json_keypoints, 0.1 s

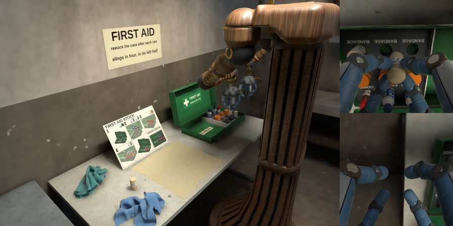R 332 -695 978, 0 0 -100, 79 61 0, 46, tips 0 -33 179, 33 0 179, 0 33 179, -32 0 179. L 369 -416 953, -1 2 -100, -61 79 2, 27, tips 0 23 178, 23 0 178, 0 -24 178, -24 0 178. Base. Camera -291 1266 1678, 56 -73 -40, -81 -59 -5
{"right": {"points": [332.7, -695.4, 1097.9, 306.0, -715.6, 978.0, 358.4, -674.8, 977.8], "thumb": [0.0, -32.9, 178.7], "index": [32.8, 0.2, 178.7], "middle": [0.0, 33.1, 178.9], "ring": [-32.4, 0.4, 178.6]}, "left": {"points": [369.8, -418.2, 1073.3, 354.3, -397.6, 953.8, 383.1, -434.7, 952.9], "thumb": [0.0, 22.6, 177.9], "index": [23.4, -0.2, 177.8], "middle": [0.4, -24.0, 177.5], "ring": [-23.7, 0.1, 177.6]}, "base": [0.0, 0.0, 0.000]}

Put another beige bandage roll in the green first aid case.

{"right": {"points": [332.4, -695.7, 1098.0, 305.8, -715.9, 978.1, 358.2, -675.1, 978.0], "thumb": [0.0, -33.0, 178.7], "index": [32.9, 0.6, 178.6], "middle": [0.0, 33.0, 178.9], "ring": [-32.5, 0.4, 178.6]}, "left": {"points": [368.7, -444.2, 1048.1, 359.0, -431.6, 928.1, 378.7, -457.0, 928.2], "thumb": [0.0, 10.0, 171.1], "index": [6.6, -0.1, 169.0], "middle": [-0.7, -4.1, 166.6], "ring": [-6.1, -0.9, 168.0]}, "base": [0.0, 0.1, 0.000]}
